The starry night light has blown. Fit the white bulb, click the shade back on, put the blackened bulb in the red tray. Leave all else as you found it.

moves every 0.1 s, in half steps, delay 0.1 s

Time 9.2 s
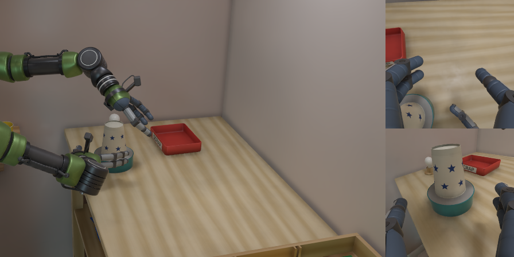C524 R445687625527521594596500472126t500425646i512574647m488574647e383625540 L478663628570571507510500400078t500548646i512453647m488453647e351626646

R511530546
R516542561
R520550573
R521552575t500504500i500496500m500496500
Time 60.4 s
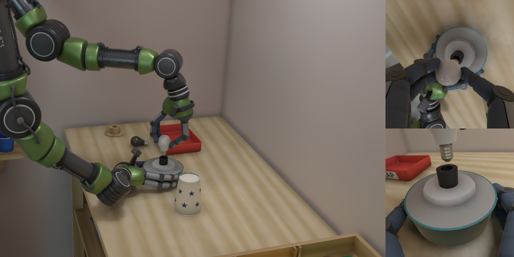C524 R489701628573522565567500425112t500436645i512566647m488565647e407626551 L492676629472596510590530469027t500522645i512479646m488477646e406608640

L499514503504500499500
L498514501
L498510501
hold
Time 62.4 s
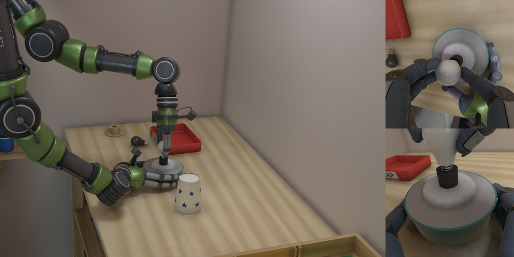C524 R489701628573522565567500425112t500436645i512566647m488565647e407626551 L491680629503595531495531405027t500522645i512479646m488477646e405608639

L491502504498644501500
L492502506498646501500
L494502506498646501500
L494502506501644502500
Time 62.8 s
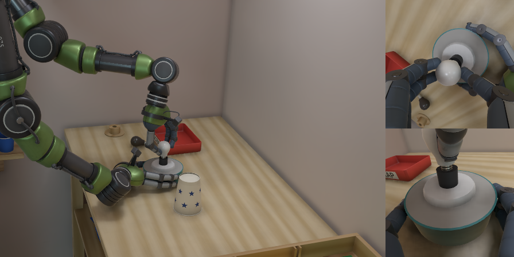C524 R489701628573522565567500425112t500436645i512566647m488565647e407626551 L491680629523595520433531432027t500522645i512479646m488477646e405609640

L496502508501644502500
L498502508501644502500
L498502508501644502500
L500502507501644502500
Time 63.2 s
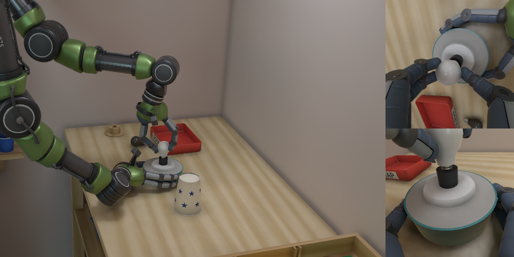C524 R488701628573523565567500425112t500436645i512566647m488565647e407626551 L490681630531595496405531504027t500522645i512479646m488477646e405608640

L503502508503644501500
L504502507503646501500
L503502505502646499500
L505502504502646499500
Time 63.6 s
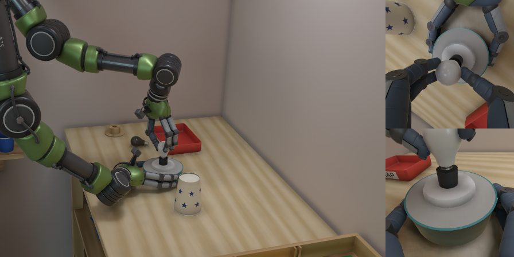C524 R488701628573523565567500425112t500436645i512566647m488565647e407626551 L490681630518595475439531573027t500522645i512479646m488477646e406608640

L507502503502644499500
L507502500502644499500
L506502498502644499500
L506502498502640499500
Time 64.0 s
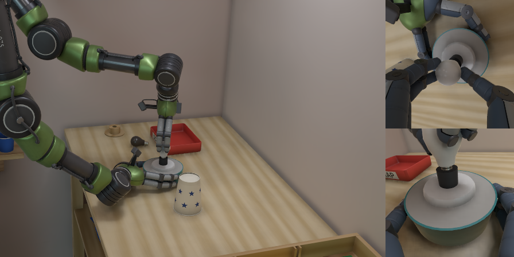C524 R489701628573523565567500425112t500436645i512566647m488565647e407626551 L491681631494595470513531594027t500522645i512479646m488477646e407607640

L505504497502628499500t500482494i500515495m500516495
L503502498501600497500t500494499i500505499m500506499
L502502499501570497500t500501500i500499500m500499500
L500504500501538497500t500502500i500498500m500498500
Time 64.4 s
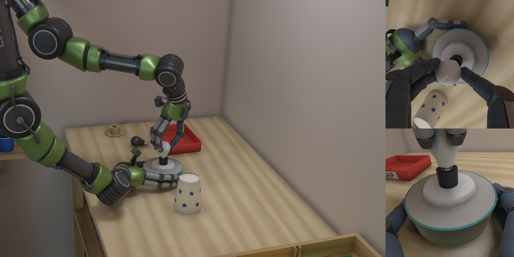C524 R489701628573522565567500425112t500436645i512566647m488565647e407626551 L491681630474595484577530556028t500522645i512478647m488476646e408607640

L500504500t500503500i500498500m500497500
L497502499500506500500t500504500i500497500m500497500
Lt500508500i500492500m500493500
Lm500495500
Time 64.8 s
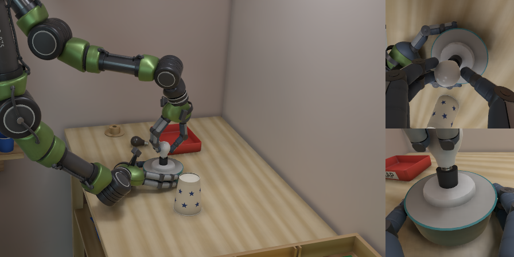C524 R489701628573522565567500425112t500436645i512566647m488565647e407626551 L492681630473595487583530547034t500525645i512475647m488473647e408607639

L498498501m500497500
Li500498500
L498498501500494500500t500501500
L498498501500486500500
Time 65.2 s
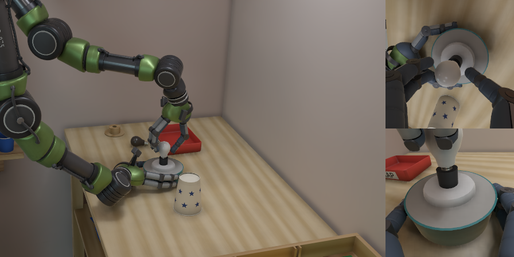C524 R489701628573522565567500425112t500436645i512566647m488565647e407626551 L492681630473595487583530547047t500532645i512468647m488468647e408607639

L498498501500462500500
L496498501501432497500
L496498501501402497500
L494498502501378497500
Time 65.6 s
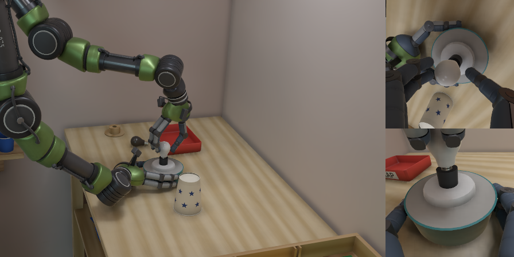C524 R489701628573522565567500425112t500436645i512566647m488565647e407626551 L492681630476595482573530562047t500532645i512468647m488468647e408607640

L497498502501366497500
L497498502502358499500
L496498501502358499500
L496498501502356499500
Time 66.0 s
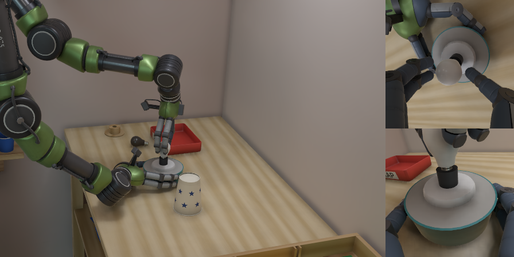C524 R489701628573522565567500425112t500436645i512566647m488565647e407626551 L491681630496596471512529595047t500532645i512468647m488468647e407607640

L494498499502358499500
L496498498502356499500
L496498498502358499500
L496498498500358500500
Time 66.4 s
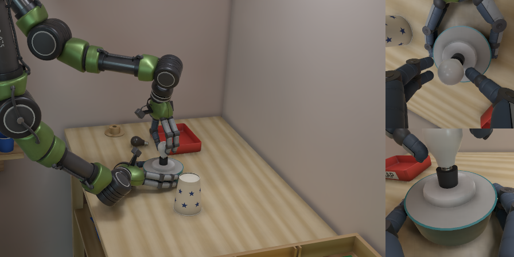C524 R489701628573522565567500425112t500436645i512566647m488565647e407626551 L492681630519596478438529573047t500532645i512468647m488468647e407607639

L496498498500358500500
L496496498500356500500
L499496498500356500500
L499498498500356500500
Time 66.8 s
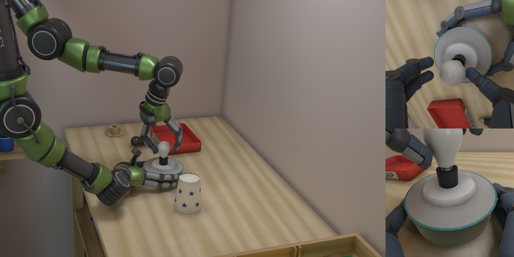C524 R489701628573522565567500425112t500436645i512566647m488565647e407626551 L492681630530595500405530504047t500532645i512468647m488468647e407607639

L499498498499356498500
L499498498499356498500
L499498498499356498500
L499498498500356500500
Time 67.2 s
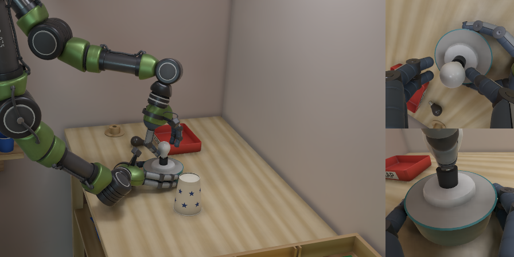C524 R489701628573522565567500425112t500436645i512566647m488565647e407626551 L492681630521595522434531432047t500532645i512468647m488468647e408607639

L499498498500356500500
L501498497499358498500
L501498497499358498500
L500498500499358498500
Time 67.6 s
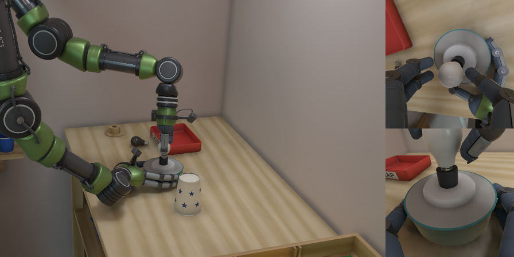C524 R489701628573522565567500425112t500436645i512566647m488565647e407626551 L492681630497595531507531405047t500532645i512468647m488468647e408606639

L501498502499362498500t500496501i500506500m500505500
L501498502499370498500
L500498500499392498500t500495500m500505500
L500498500501424497500t500494500i500506500m500505500
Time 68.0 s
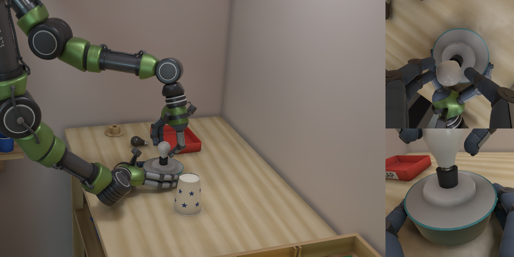C524 R489701628573522565567500425112t500436645i512566647m488565647e407626551 L492681630476595519573531439041t500530646i512472647m488471647e408607640

L499498498501456497500t500494500i500506500m500505500
Lt500495500i500506500m500505500
L499498498500492500500t500494500i500500499m500501500
Lt500495498i500506498m500504499
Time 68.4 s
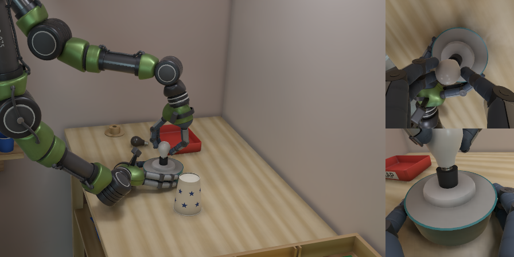C524 R489701628573522565567500425112t500436645i512566647m488565647e407626551 L492680630472595510590530468031t500524646i512476647m488475647e407607640

Lt500486494i500514495m500512496
Lt500478490i500521493m500520493
Lt500476489i500523492m500521492
Lm500520493
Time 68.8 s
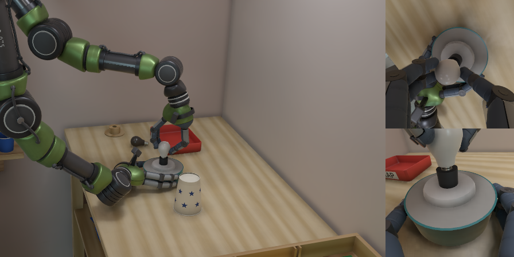C524 R489701628573522565567500426112t500436645i512566647m488565647e407626551 L492681630471595510590530469028t500521645i512477647m488477646e407607640

L496496498500504500500
L496496498500516500500
L497496495500536500500
L494496494500570500500
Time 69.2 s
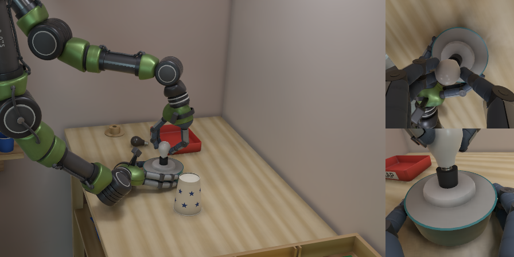C524 R489701628573522565567500426112t500436645i512566647m488565647e407626551 L492681630472595511589530467027t500521645i512477646m488477646e407607640

L493496493500600500500
L491496494498624501500
L491498494498636501500
L489498495498644501500
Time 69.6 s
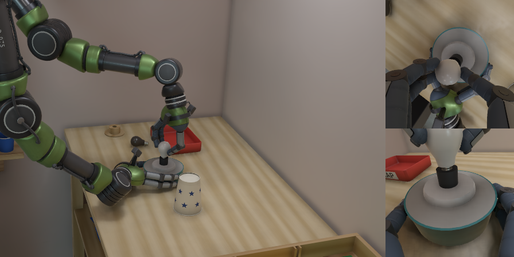C524 R489701628573522565567500425112t500436645i512566647m488565647e407626551 L492681629480595523563531429027t500522645i512478646m488478646e407607639

L489498498497646499500
L488498501498646501500
L489498502498644501500
L491498504498644501500
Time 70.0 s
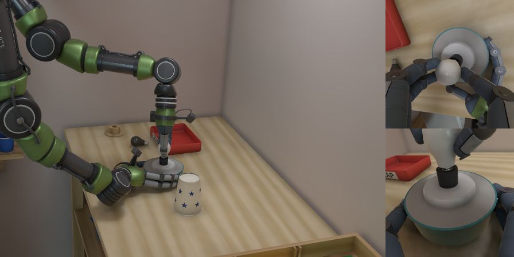C524 R489701628573522565567500425112t500436645i512566647m488565647e407626551 L491681629504595530491531405027t500522645i512478646m488478646e406608639

L492498506498644501500
L493496507499646503500
L494498509501646502500
L497498509501644502500
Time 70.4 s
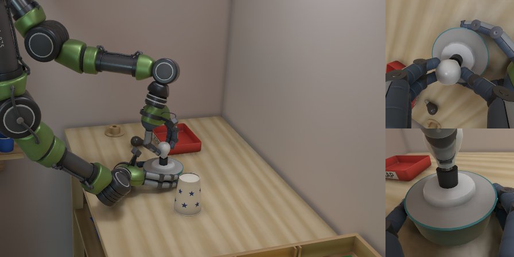C524 R489701628573522565567500425112t500436645i512566647m488565647e407626551 L490681629525595518423530443027t500522645i512478646m488478646e405608640

L499498510501644502500
L499498510501644502500
L502498511500644500500
L504498509500644500500
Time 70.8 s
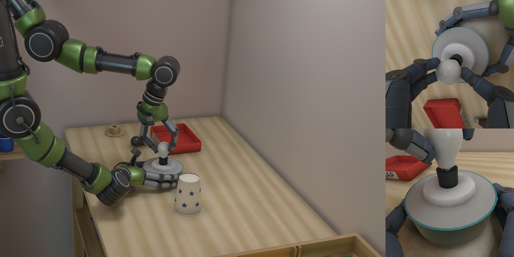C524 R489701628573523565567500425112t500436645i512566647m488565647e407626551 L490681630530595494407530519027t500522645i512478646m488478646e405608640

L506498508502644499500
L507496507502646499500
L508498504502646499500
L509498503502646499500
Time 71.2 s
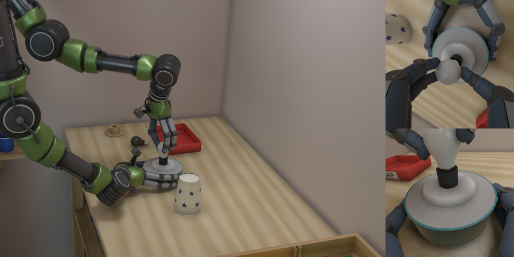C524 R489701628573523565567500425112t500436645i512566647m488565647e407626551 L490681630515595473451531582027t500522645i512478646m488478646e406608640

L510498501502646499500
L509496499501644497500
L508496497501642497500
L507496496501630497500
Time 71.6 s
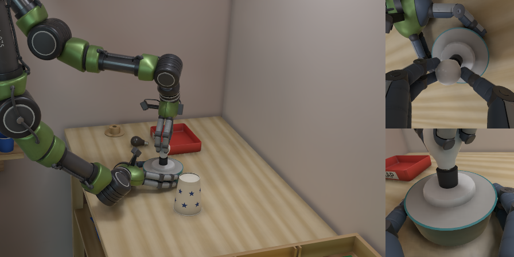C524 R489701628573523565567500425112t500436645i512566647m488565647e407626551 L491681631487595472537531587027t500522645i512478646m488478646e407607640

L507498496501610497500t500482493i500515495m500514496
L505496497501576497500t500494498i500505499m500505499
L503496498499544498500t500501500i500499500m500499500
L501496497499520498500t500502500i500498500m500498500
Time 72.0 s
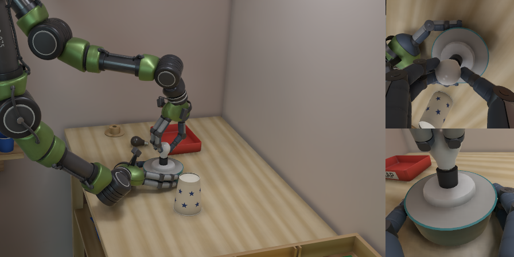C524 R489701628573523565567500425112t500436645i512566647m488565647e407626551 L492681631475595484579530554028t500522645i512477647m488477646e408607640

Lt500503500i500498500m500497500
Lt500504500i500497500m500496500
Lt500507501i500493500m500493500
L498500501t500507501i500493499m500495500
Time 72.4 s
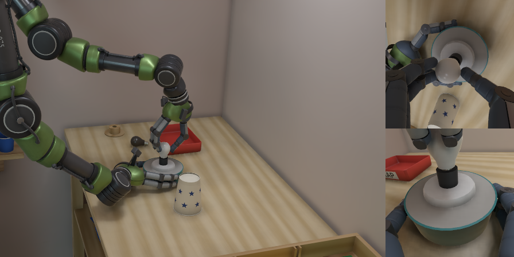C524 R489701628573522565567500425112t500436645i512566647m488565647e407626551 L492681630474595486583530547035t500525645i512474647m488474647e407607640

Li500496500
Li500499500
L498498501500496500500m500499500
L497498499500486500500
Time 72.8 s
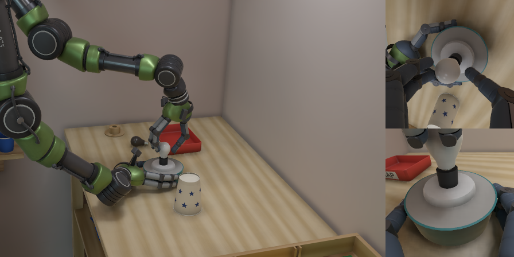C524 R489701628573522565567500425112t500436645i512566647m488565647e407626551 L492681630474595485583530547047t500532646i512468647m488469647e407607640

L496498501500464500500
L496500501500432500500
L495500503500402500500
L495498503500380500500
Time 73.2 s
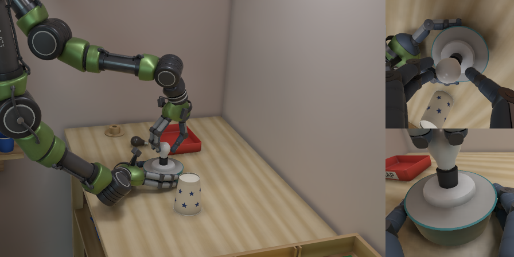C524 R489701628573522565567500425112t500436645i512566647m488565647e407626551 L492681630477595481573530561047t500532646i512468647m488469647e407607640

L495498503502366499500
L496498501502360499500
L494498499500358500500
L494498499501358502500
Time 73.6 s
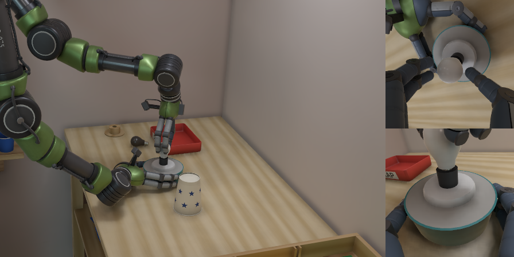C524 R489701628573522565567500425112t500436645i512566647m488565647e407626551 L492681630496595470513530594047t500532646i512468647m488469647e407607640

L494500499501360502500
L494500499501360502500
L496498498500360500500
L496498498500358500500
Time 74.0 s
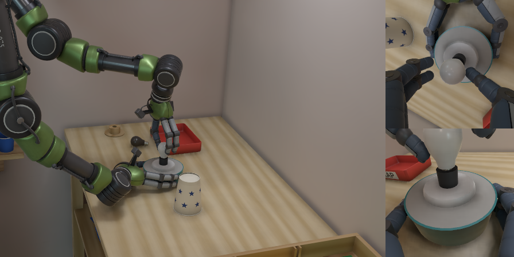C524 R489701628573522565567500425112t500436645i512566647m488565647e407626551 L492681629519595477440530574047t500532646i512468647m488469647e407607640

L496498498500358500500
L496498498501358502500
L497498499498358501500
L499498498498358501500
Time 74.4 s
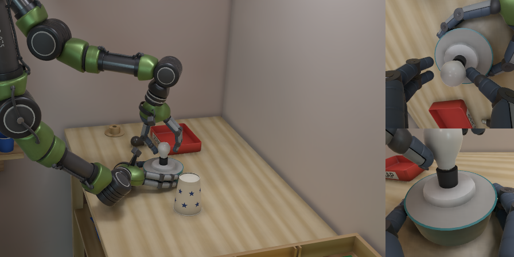C524 R489701628573522565567500425112t500436645i512566647m488565647e407626551 L492681629531595498405531506047t500532646i512468647m488469647e407607639

L499498498498358501500
L498498497500358500500
L498498497500358500500
L498500497500358500500
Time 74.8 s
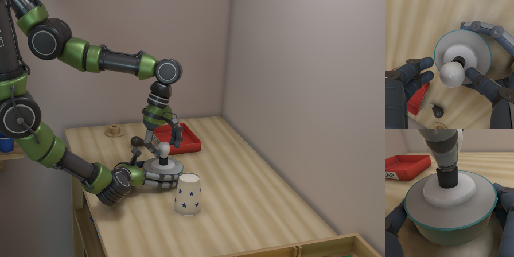C524 R489701628573522565567500425112t500436645i512566647m488565647e407626551 L492681629522595521431530434047t500532646i512468647m488469647e408607639

L501500497498358501500
L502498499497358499500
L500498500499362498500t500495500i500506500m500505500
L500498500499368498500
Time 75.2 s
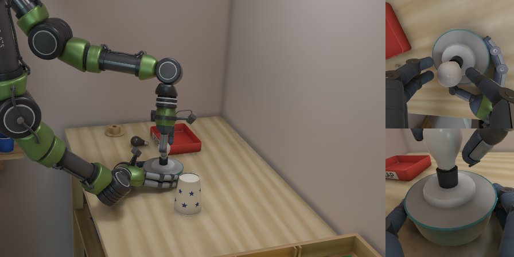C524 R489701628573522565567500425112t500436645i512566647m488565647e407626551 L492681629496595530512530405047t500532646i512468647m488469647e408607639

L499500498499386498500t500495500m500505500
L499498498499414498500t500494500i500506500m500505500
L499498498499446498500t500495500i500506500m500505500
L499498498500472500500t500495500i500506500m500505500
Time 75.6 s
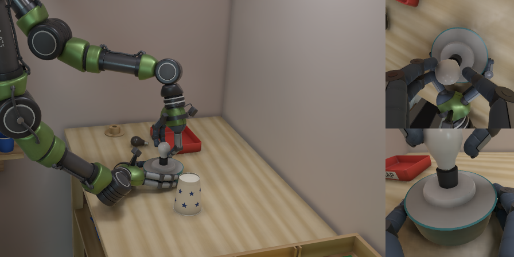C524 R489701628573522565567500425112t500436645i512566647m488565647e407626551 L492681629480595523562530428036t500527646i512474647m488474647e407607639

Lt500495500i500500499m500500499
Lt500497500
Lt500491497i500510497m500509498
Lt500483492i500519494m500518495
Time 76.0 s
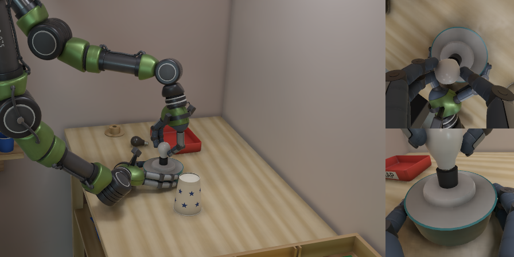C524 R489701628573522565567500426112t500436645i512566647m488565647e407626551 L492681629478595520571530436031t500522646i512475647m488474647e407607639

Lt500476489i500525492m500523493
L497498499t500477489
L496498498500504500500i500522492
L496498498500516500500
L495498496500536500500
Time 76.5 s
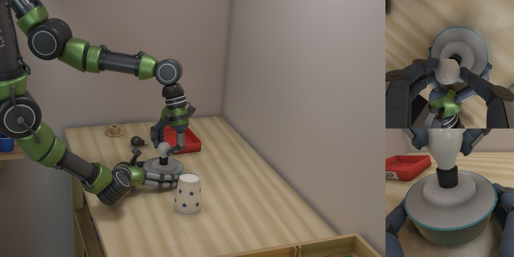C524 R489701628573522565567500426112t500436645i512566647m488565647e407626551 L492681629478595520570530435027t500520645i512477647m488477646e407607639

L493498497500570500500
L491498497500600500500
L489498498500624500500
L489498498500636500500t500479491i500519493m500517494
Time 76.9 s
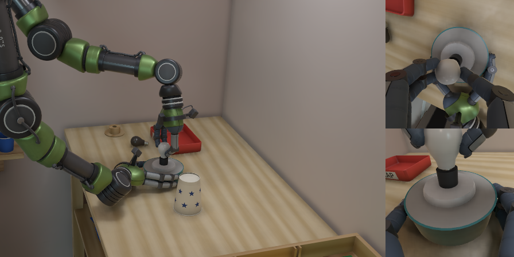C524 R489701628573522565567500425112t500436645i512566647m488565647e407626551 L492681629491595529529531410027t500521645i512477646m488477646e407607639

L488498501498642501500t500477489i500521492m500519493
L489498502498642501500
L491498504498642501500i500521493
L492498506498642501500t500476490
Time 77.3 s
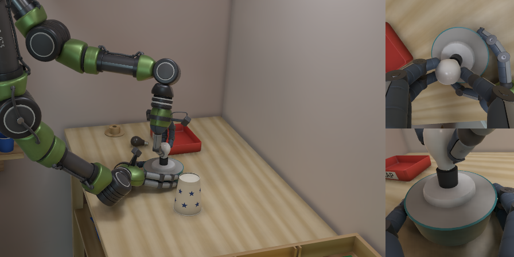C524 R489701628573522565567500425112t500436645i512566647m488565647e407626551 L491681629515595527453531417027t500521644i512478646m488478646e406608639

L493498507498644501500
L496498508500644500500
L496500508501644502500
L498500508501642502500
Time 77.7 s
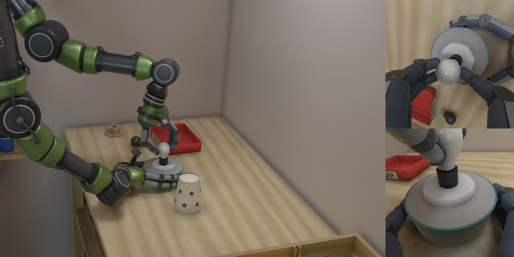C524 R489701628573522565567500425112t500436645i512566647m488565647e407626551 L490681629529595509410530469026t500521644i512478646m488478646e405608640

L501500509501642502500
L503500508500644500500
L504500507502644499500
L506500506502644499500
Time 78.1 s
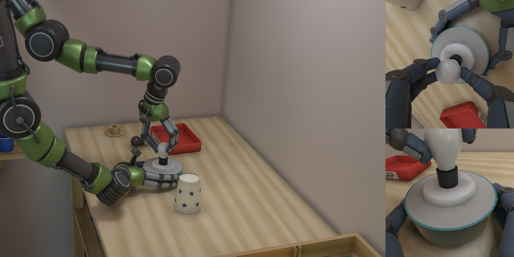C524 R488701628573523565567500425112t500436645i512566647m488565647e407626551 L490682630526595485416530546026t500521644i512478646m488478646e406608640

L508500504502644499500
L508500502502644499500
L507500500502644499500
L509500499501644497500
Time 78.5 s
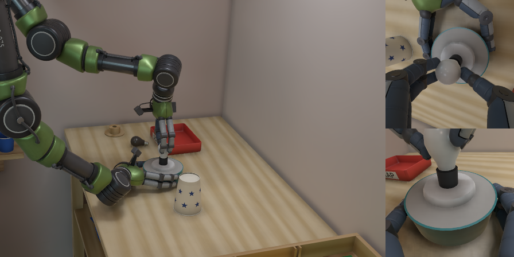C524 R489701628573523565567500425112t500436645i512566647m488565647e407626551 L491682631506595470478531593026t500521644i512478646m488478646e406608640

L508500497501644497500
L507500496501640497500
L506500494501626497500
L504500492501612497500
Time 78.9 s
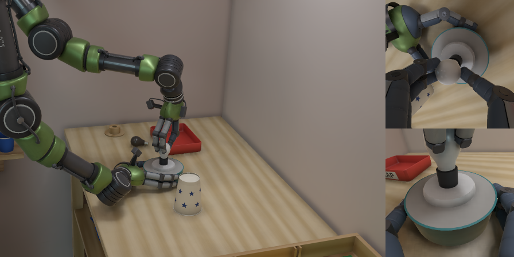C524 R489701628573522565567500425112t500436645i512566647m488565647e407626551 L492682631482595475552531579026t500521644i512478646m488478646e407607640

L503500493501594497500
L501500494498582497500
L499500496498572497500
L499500496499566498500t500482493i500516495m500514496
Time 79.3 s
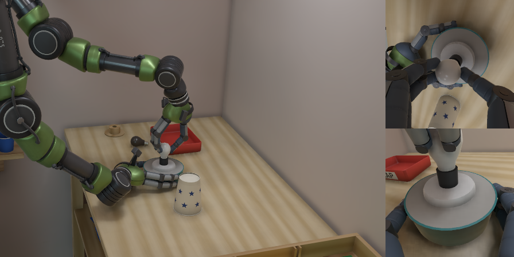C524 R489701628573522565566500425112t500436645i512566647m488565647e407626551 L492682630472595488586531541026t500521644i512478646m488478646e408606640

L499500496499554498500t500494498i500505499m500505499
L498500497499542498500t500501500i500499500m500499500
L497500502499528498500t500502500i500498500m500497500
Lt500502500i500498499m500496500
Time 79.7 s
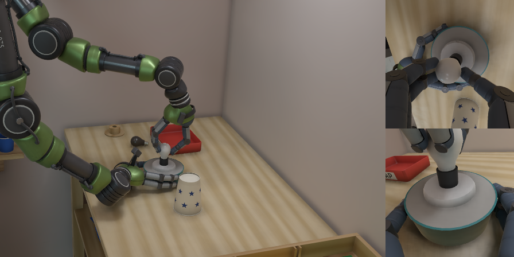C524 R489701627574522564566500425112t500436645i512566647m488565646e406626551 L492682629470595496594530514030t500524645i512476647m488477646e408606639

Lt500503500i500497500m500496500
Lt500510500i500491500m500490500
L499500498m500492500
Lt500507501
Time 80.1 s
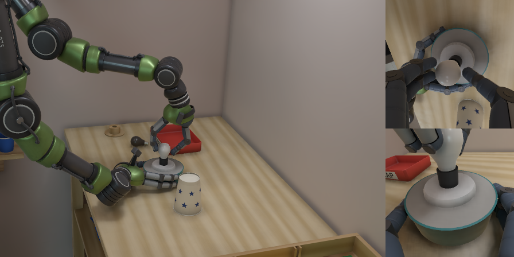C524 R489701628573522565566500425112t500436645i512566647m488565646e407626551 L492682630470595497595530510043t500530645i512471647m488470646e407607640

hold
hold
hold
L500488500500498500500
L500476500500492500500t500504500i500496500m500496501
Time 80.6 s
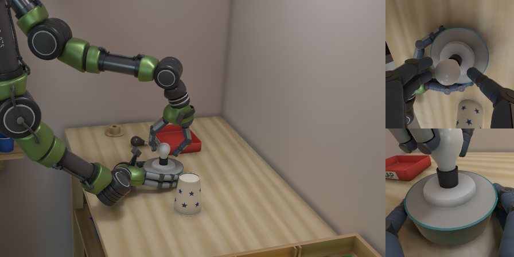C524 R489701628573522565567500425112t500436645i512566647m488565646e407626551 L492682630470595497595530510051t500535646i512467647m488466646e407607640

L504458499499470498500t500512500i500487500m500488501
L503448498498444497500t500513500i500487500m500487500
L503446493496412498500
L500452486493388497500
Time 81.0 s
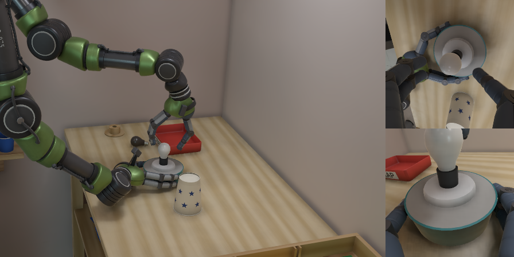C524 R489701628573522565567500425112t500436645i512566647m488565646e407626551 L493675629472596490591529529073t500546646i512456647m488456647e407607640

L501460476492374496500
L501468468489366495500
L501476461487364494500
L500482457482364495500
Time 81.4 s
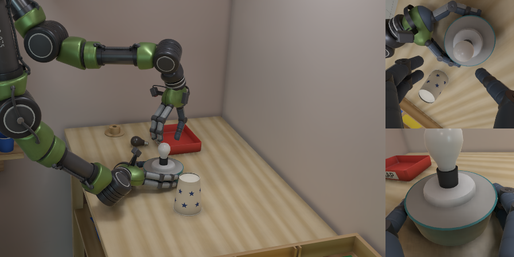C524 R489701628573522565567500425112t500436645i512566647m488565646e407626551 L494669625489595471550531581078t500548646i512454647m488453646e405608639

Rm500471503 L501486454479364494500
L501492454475364495500
L500496452471364495500
L500498452466366496500
